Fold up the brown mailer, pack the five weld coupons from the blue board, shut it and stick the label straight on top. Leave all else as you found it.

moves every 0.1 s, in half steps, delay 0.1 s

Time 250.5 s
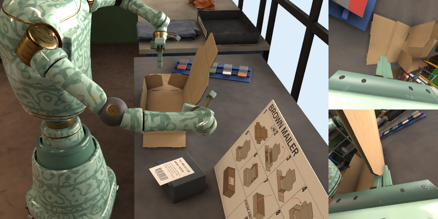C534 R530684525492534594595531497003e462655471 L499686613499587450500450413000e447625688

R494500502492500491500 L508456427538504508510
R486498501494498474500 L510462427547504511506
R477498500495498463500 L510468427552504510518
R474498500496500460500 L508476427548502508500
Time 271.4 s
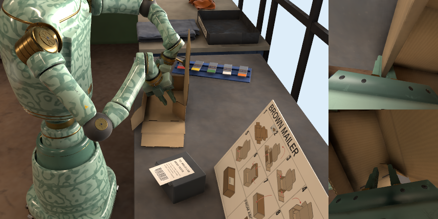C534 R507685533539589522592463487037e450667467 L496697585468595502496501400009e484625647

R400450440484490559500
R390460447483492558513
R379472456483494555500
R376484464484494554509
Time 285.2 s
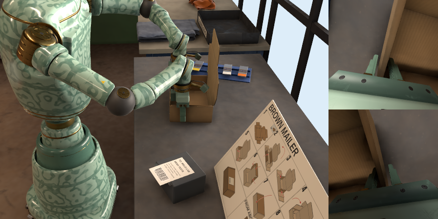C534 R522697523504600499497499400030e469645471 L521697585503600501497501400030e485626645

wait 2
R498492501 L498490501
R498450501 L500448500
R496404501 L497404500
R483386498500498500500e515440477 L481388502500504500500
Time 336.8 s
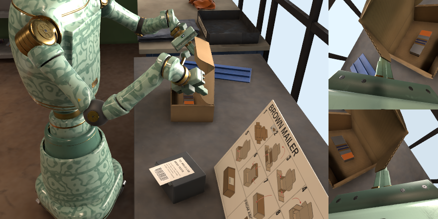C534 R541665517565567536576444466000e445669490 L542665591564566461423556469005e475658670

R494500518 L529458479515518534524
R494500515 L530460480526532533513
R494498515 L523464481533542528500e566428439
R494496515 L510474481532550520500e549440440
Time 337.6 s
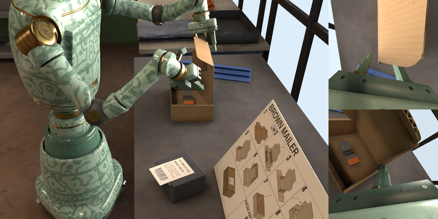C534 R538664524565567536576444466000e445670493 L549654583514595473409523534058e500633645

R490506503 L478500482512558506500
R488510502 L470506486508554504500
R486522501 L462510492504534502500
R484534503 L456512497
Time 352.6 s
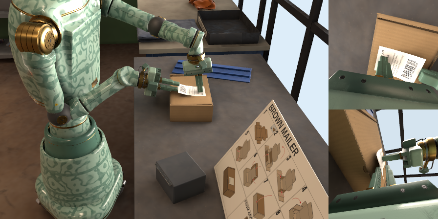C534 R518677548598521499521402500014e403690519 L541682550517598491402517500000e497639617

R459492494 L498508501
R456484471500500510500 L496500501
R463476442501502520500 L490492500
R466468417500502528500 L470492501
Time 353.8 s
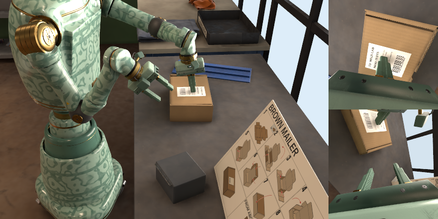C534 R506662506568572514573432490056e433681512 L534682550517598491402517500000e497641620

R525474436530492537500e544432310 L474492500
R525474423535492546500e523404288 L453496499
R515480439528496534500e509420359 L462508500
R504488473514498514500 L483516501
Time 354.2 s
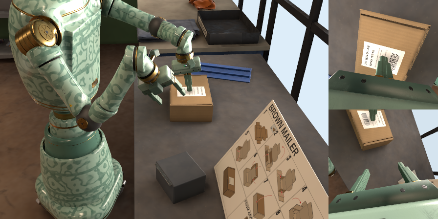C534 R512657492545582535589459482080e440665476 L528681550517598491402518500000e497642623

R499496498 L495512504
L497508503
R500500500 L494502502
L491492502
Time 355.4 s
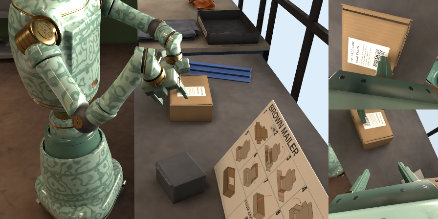C534 R512656491542582538591462481080e440664475 L520683550518598491402518500000e496644624

L493422570488498494500
L489438604481498492523
L487456624478496492500e476506648
L488460625478496492518e458510648
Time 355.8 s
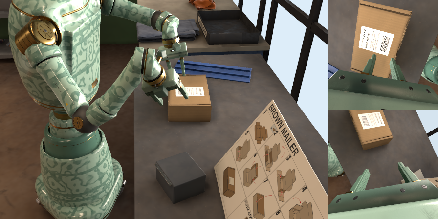C534 R512656491542582538591462481080e440664475 L518670564522596483402522497043e498639641

L487458627480498491500e442502648
L487460627480498491519
L488460628480496491500
L487460624480496491500
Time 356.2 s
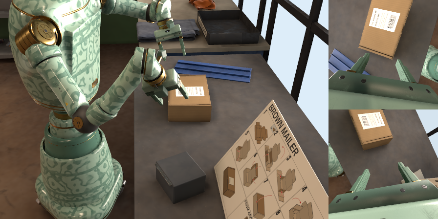C534 R512656491542582538591462481080e440664475 L515660594530589467405528490080e481638681

L490472583487498493500
L497488534
hold
hold
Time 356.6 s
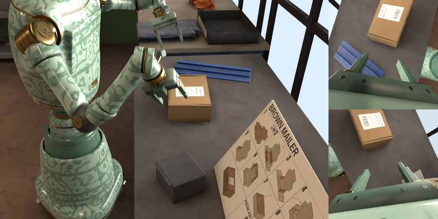C534 R511656491542582538591462481080e440664475 L513656608534585460406531487080e470633693

L498498501
hold
hold
R498498501
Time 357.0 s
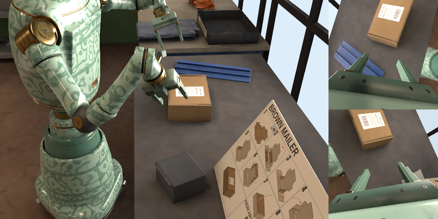C534 R512656491542582538591462481080e440664475 L514656608534585460406531487080e470633693

hold
hold
hold
hold
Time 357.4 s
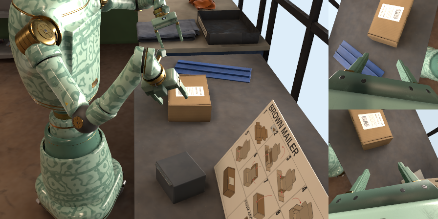C534 R511656491542582538591462481080e440664475 L514656608534585460406531487080e470633693

hold
hold
hold
hold
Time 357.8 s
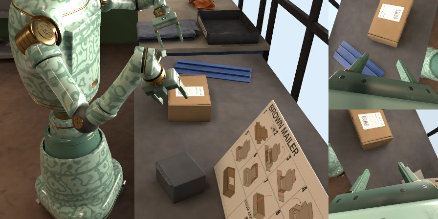C534 R511656491542582538591462481080e440664475 L514656608534585460406531487080e470633693

hold
hold
hold
hold
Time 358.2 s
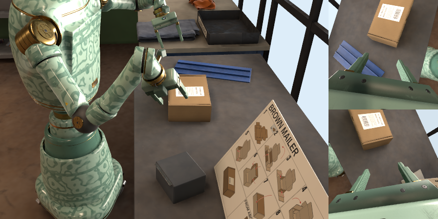C534 R511656491542582538591462481080e440664475 L514656608534585460406531487080e470633693

done
